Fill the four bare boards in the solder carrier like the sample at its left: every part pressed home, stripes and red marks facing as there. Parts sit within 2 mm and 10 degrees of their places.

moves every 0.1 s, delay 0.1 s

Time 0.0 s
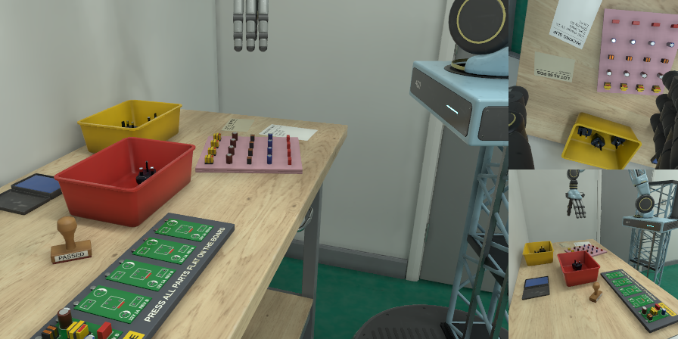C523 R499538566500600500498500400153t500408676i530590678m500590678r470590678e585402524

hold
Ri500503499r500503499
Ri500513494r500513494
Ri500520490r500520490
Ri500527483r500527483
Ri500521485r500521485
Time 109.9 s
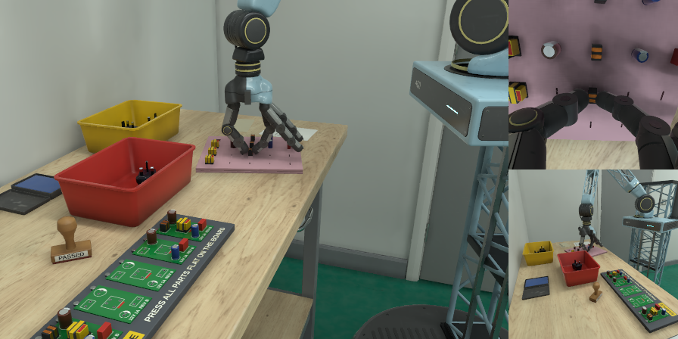C523 R498597525503600500600497497007t500483675i530619662m500513677r470615666e553429548

Ri500492506r500499501
Ri500492505
R500498500i500492505r500501499
R500496500i500492505
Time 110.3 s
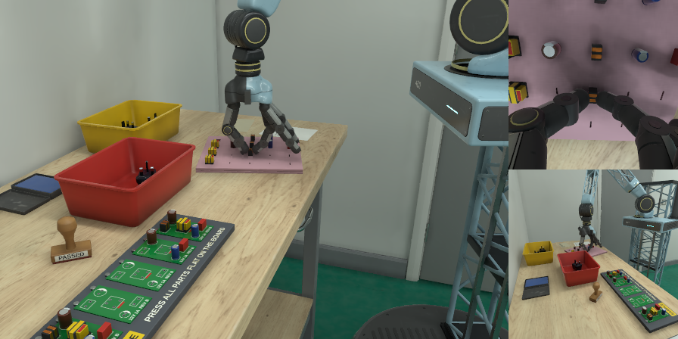C523 R498597525503600500600497497007t500483676i530609669m500513678r470611668e553429548

R501490500i500492504
R500484499
R499479496
R496479491500501500500
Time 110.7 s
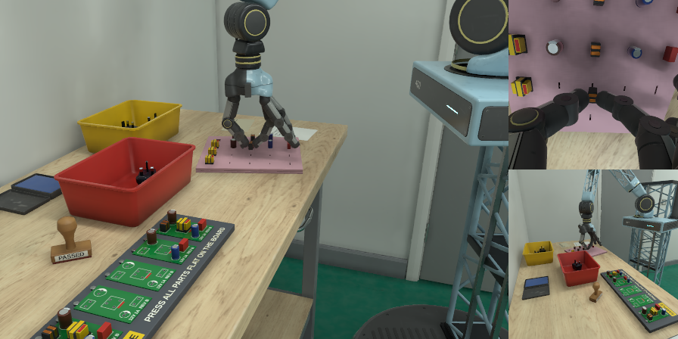C523 R498592524503600500600497497007t500483676i530600673m500513678r470607671e556427547

R493484483500502500500
R490489474500502500500
R486493465500502500500
R484495457500503500500
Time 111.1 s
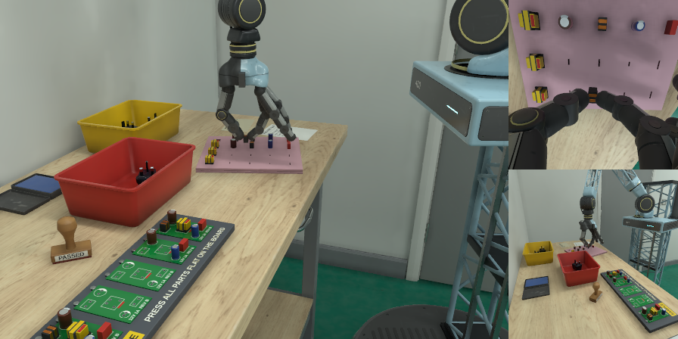C523 R495585515502600500600498495007t500483676i530600673m500513678r470607671e557423543

R482497453500504500500
R481498452499504500500
R481499451499503500500
R482500451500503500500
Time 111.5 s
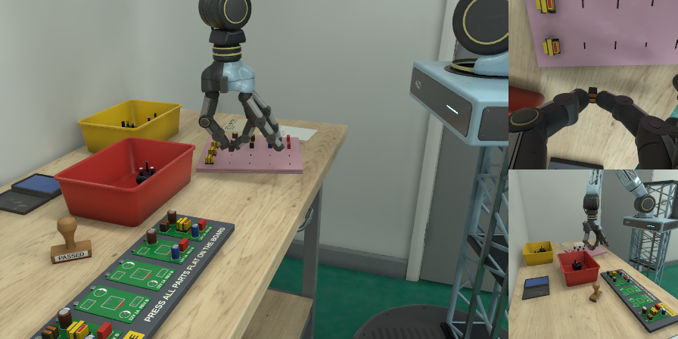C523 R487584495503600500599497489007t500483676i530600673m500513678r470606671e549424533

R481500451500504500500
R481500451500504500500
R482500452499504500500
R481500451499503501500
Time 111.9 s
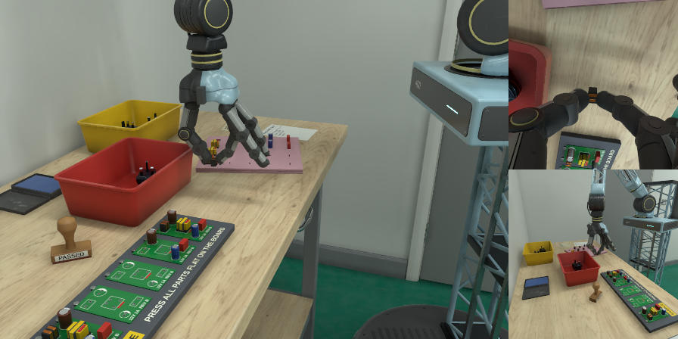C523 R479584473503600500599497483007t500483676i530600673m500513678r470606671e538427521

R481500451500503501500
R481500451500504500500
R481499452500504500500
R481500452499503501500
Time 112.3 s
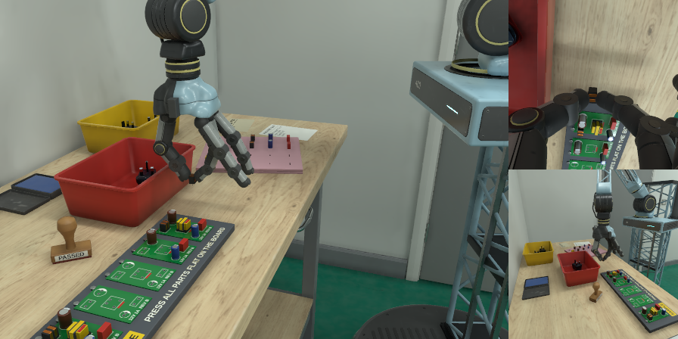C523 R470584452504600500597497478007t500483676i530600673m500513678r470606671e530432509

R482501451499503501500
R482503451500504500500
R482504453500504500500
R482505455500503501500
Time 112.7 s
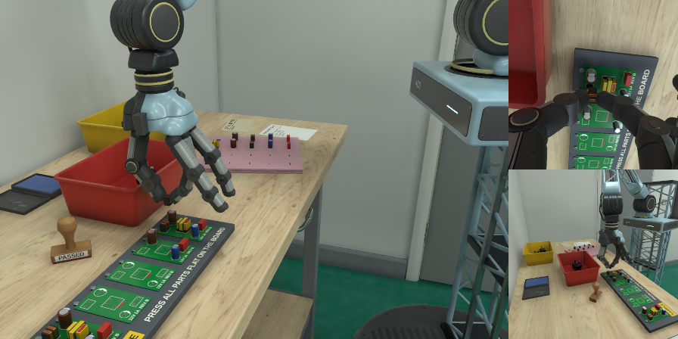C523 R462585430504600500596496472007t500483676i530600673m500513678r470606671e522439496

R485506462500503501500
R488507470
R492505481499501501500
R496503489499501501500
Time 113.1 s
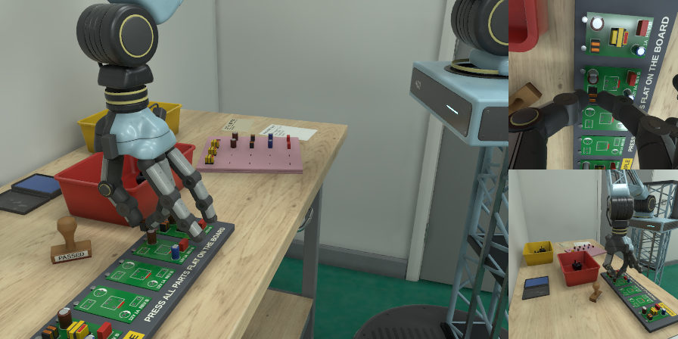C523 R456588415503600500595497469007t500483676i530600673m500513678r470606671e516447484

R498501495
hold
hold
hold
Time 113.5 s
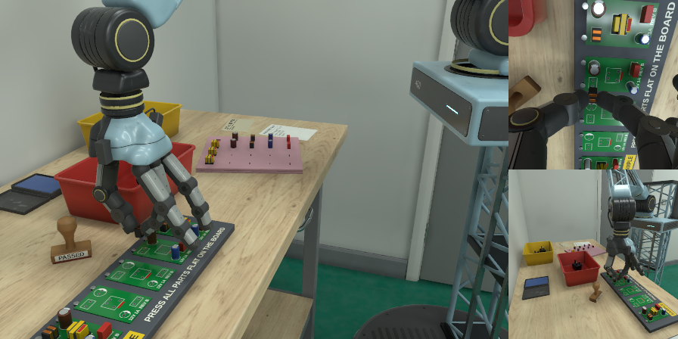C523 R455589413503600499595497468007t500483676i530600673m500513678r470606671e515449482

hold
R502506500501500503500
R503512500502501505500
R502513499
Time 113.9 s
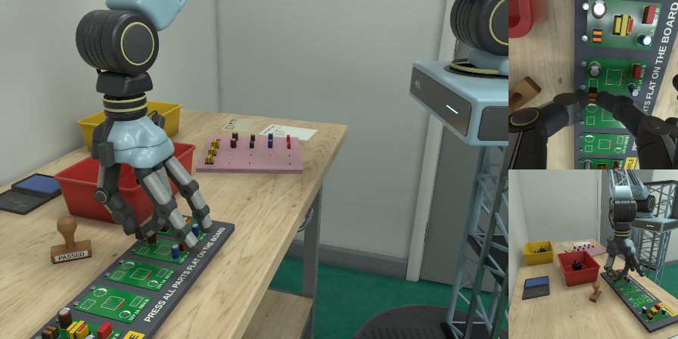C523 R456590413500600500595500468007t500483676i530600673m500513678r470606671e515448482

R500511500
R500509501
R500507500
hold
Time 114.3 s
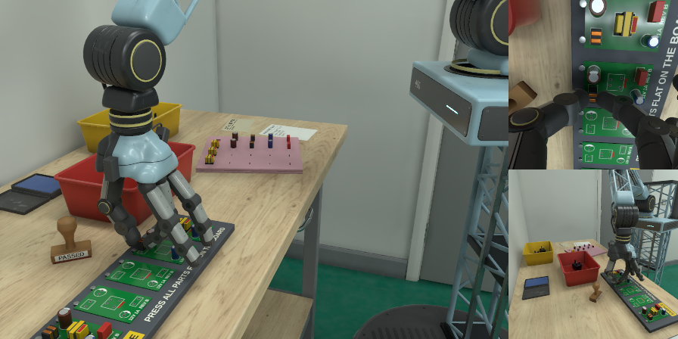C523 R456595413498600501594502467007t500483676i530600673m500513678r470606671e515449479

Rt500505498m500494498
hold
hold
R500502500t500510496i500503499m500486494r500506496
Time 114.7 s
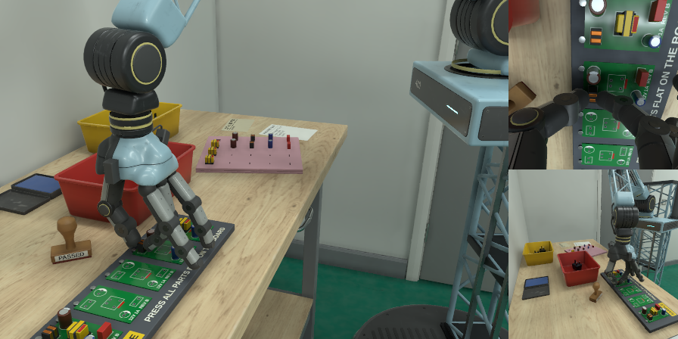C523 R456596413498600501594502467007t500483676i530600673m500513678r470606671e514450479

R500503500t500517492m500475488
R500505500t500522489i500499501m500468483r500504497
R500507500i500496502r500499500
R500508500i500494503r500498501
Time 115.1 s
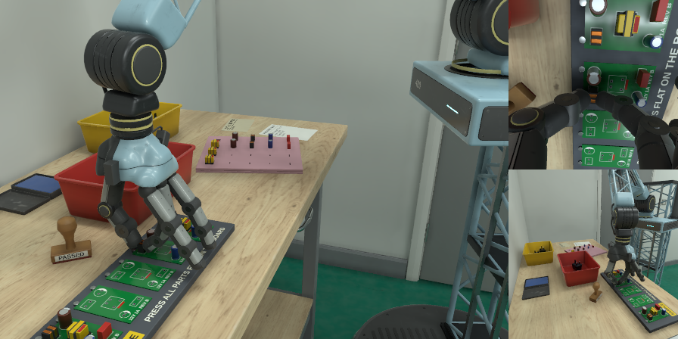C523 R456596413498600501594502467004t500485675i530601673m500512677r470611668e514450478

R500509500500500500500r500495503
Ri500496502r500493504
R501507500t500520491m500467482
R501503500r500495503
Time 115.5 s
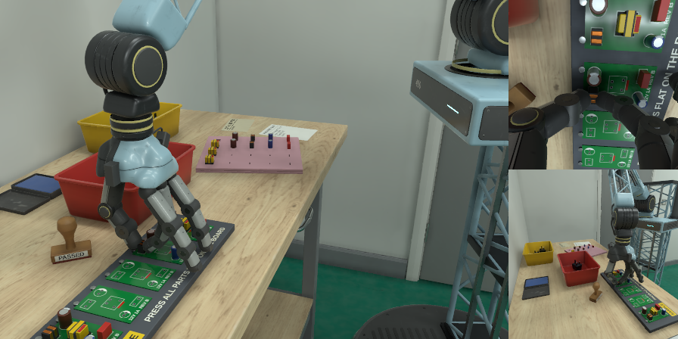C523 R456597413498600501594502467004t500485674i530596676m500512677r470604672e514451478

R500499500r500495502
R500499500
hold
Rr500496502
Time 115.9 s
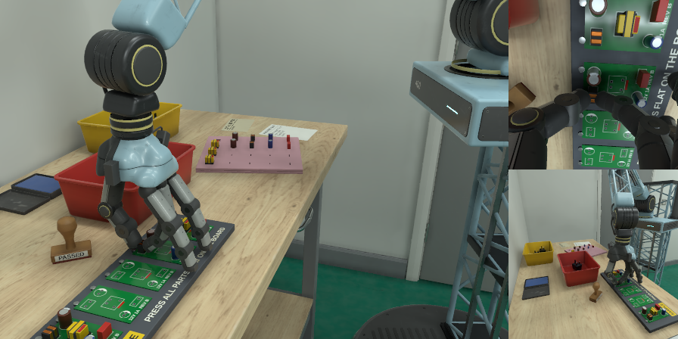C523 R456596413498600501594502467004t500485675i530595676m500512677r470598675e514450478

hold
hold
R500499499
R500498499
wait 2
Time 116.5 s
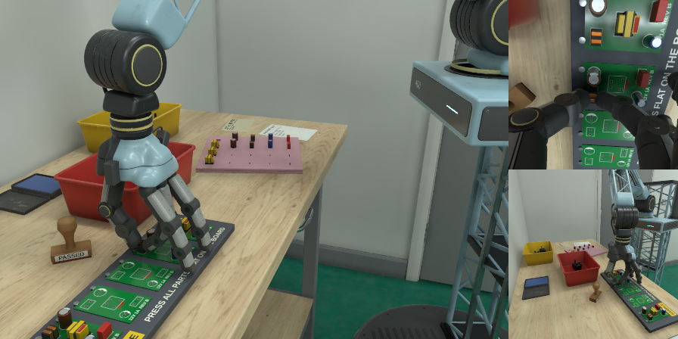C523 R456596413498600501594502467005t500484675i530595676m500512678r470595676e514450478

R500499500t500511496m500483493
R500500500t500501500m500499500
Rt500499500m500501500
hold
R500499499t500499499m500500499
R500497500m500500499
R500493500t500495500i500502499m500505500r500502499
R501488501t500491500i500515492m500510500r500516492
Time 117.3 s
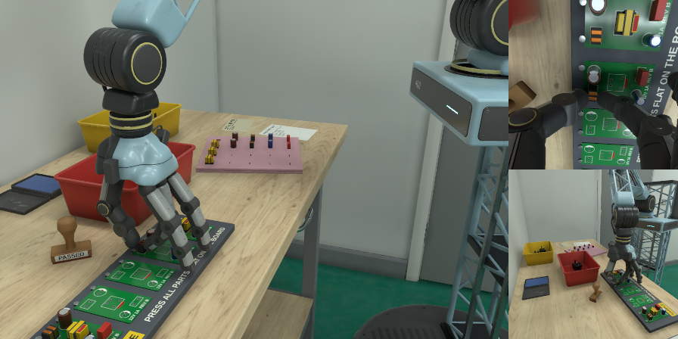C523 R456595413498600501594502467009t500482675i530595676m500514677r470595676e514450478

R501478505500501500500t500492501i500519489r500520488
R502469511500503500500i500519488r500520487
R503471520500506500500i500515489r500511491
R505478529500509499500i500511492r500510492
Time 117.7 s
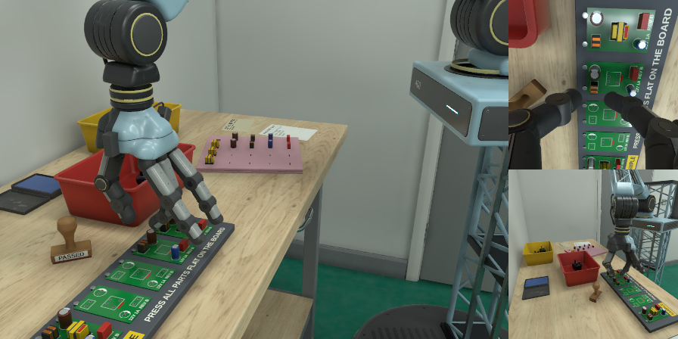C523 R456585416498600501593503464027t500474676i530615664m500524678r470614666e518444481

R506483540500512499500r500509492
R507486549500514499500i500503497r500508493
R508488553499515499500r500505496
R508491555499515499500i500501499r500504496e518483530
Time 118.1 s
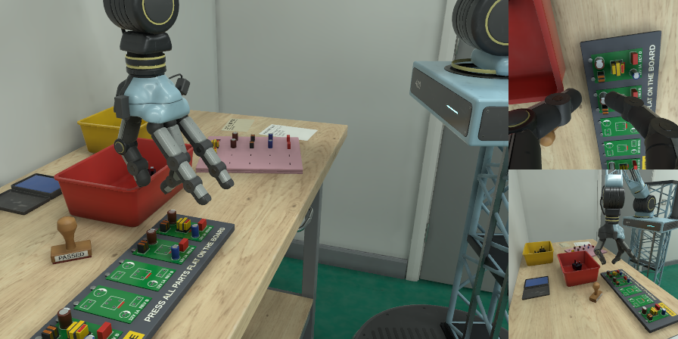C523 R459578434498600501585502447027t500474676i530623658m500524678r470622659e526434491

R509494556500516499500r500501498e517485529
R509497556500516499500r500501499e516487525
R508499555500516499500e516489523
R508500555500516499500
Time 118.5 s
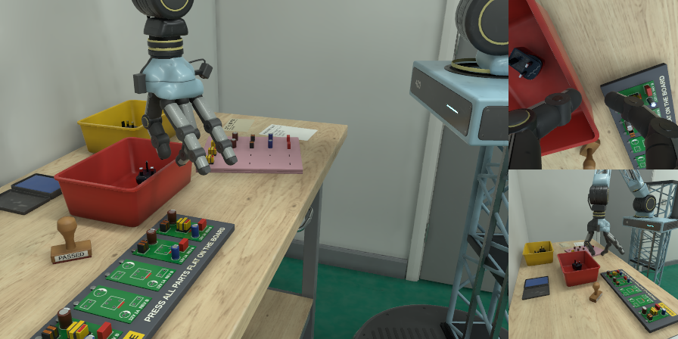C523 R463575459499600500570500429027t500474676i530624657m500524678r470625656e534427503

R509500555500516499500
R508499556500516499500
R508500555499516499500
R508500555499516499500
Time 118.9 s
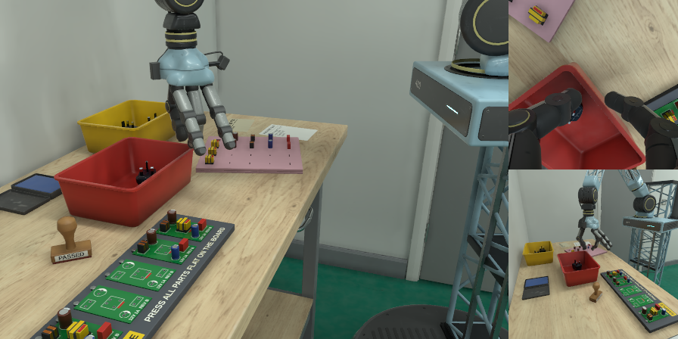C523 R466575483500600499550499414027t500474676i530624657m500524678r470625657e541423513

R509500556500516499500
R509501555500516500500
R508505555500516500500
R508510556500516500500
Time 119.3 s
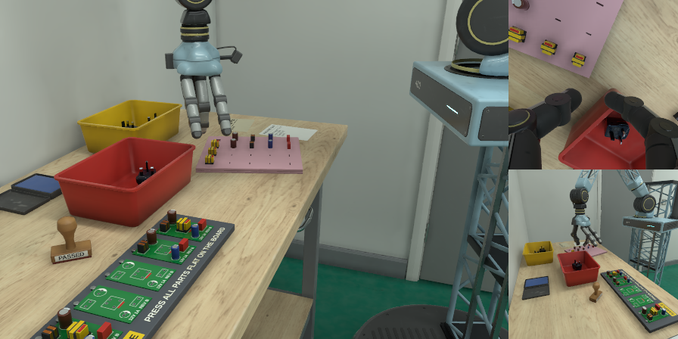C523 R470576507500600498528498404027t500474676i530624657m500524678r470625657e547421522

R508517553499515499500
R508523551500514499500
R506526543500512500500
R505525533500510501500
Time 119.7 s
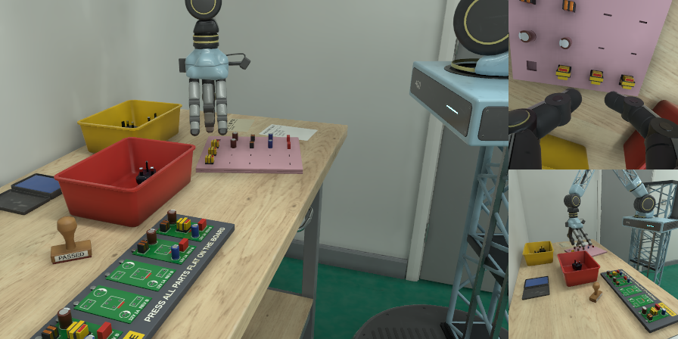C523 R473584530501600497506497400027t500474676i530624657m500524678r470625657e548425533

R504519523500507501500
R502513513500504500500
R501506506
hold
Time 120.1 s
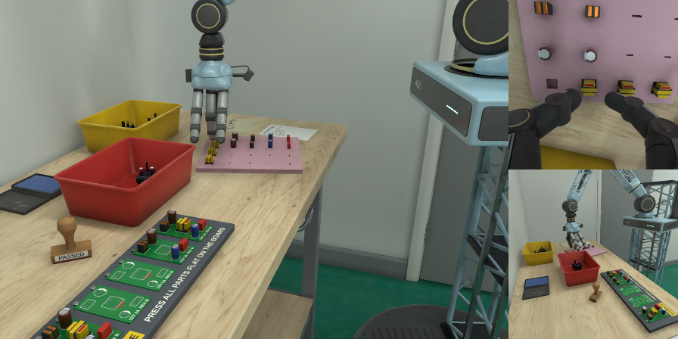C523 R475591539500600496496496400027t500474676i530624657m500524678r470625657e545430539

hold
hold
R499505501
R499510502
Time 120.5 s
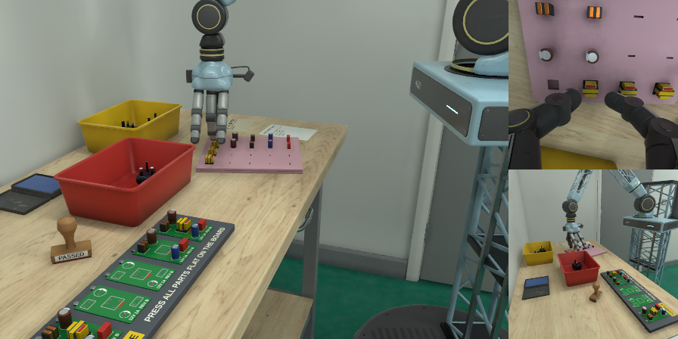C523 R475592539500600496496496400027t500474676i530624657m500524678r470625657e545430539

R499512502
R500510501
R500506500
R500504499
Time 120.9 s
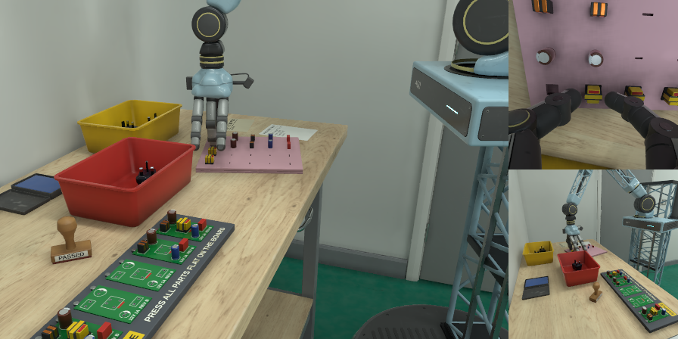C523 R475596540500600496496496400027t500474676i530624657m500524678r470625657e543433540

hold
hold
hold
Rt500503500m500498500
Rt500505500m500496500
